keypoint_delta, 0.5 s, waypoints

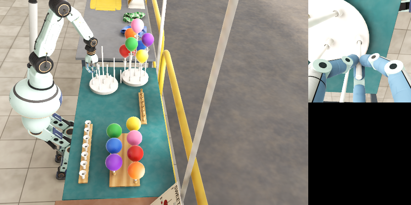R -353 1279 1815, -1 100 1, -94 -1 35, 3, tips 0 -10 146, 7 4 146, -9 4 146. Base. Camera 1435, 5 65 76, 100 -8 0

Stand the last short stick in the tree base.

R498518503498500499507501496t500509495i487493492m512493492
